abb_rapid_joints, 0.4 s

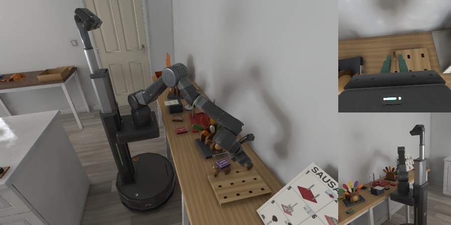R joints 55 61 47 41 53 -74, 550 -575 95, 65 -1 -76, -1 -100 0, 20. Torso joints 455. Base. Camera 107 -1051 744, 13 84 -53, 98 -19 -5
MoveAbsJ [54.6,61.1,46.9,40.6,53.2,-73.7], vmax, fine, tool0;
g_MoveTo 19.7;
Set_torso [455.0];
Set_base [0.0,0.0,0.0];

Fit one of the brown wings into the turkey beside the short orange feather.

MoveAbsJ [53.5,64.7,45.3,41.5,50.9,-74.5], vmax, fine, tool0;
Set_base [0.0,0.2,0.0];
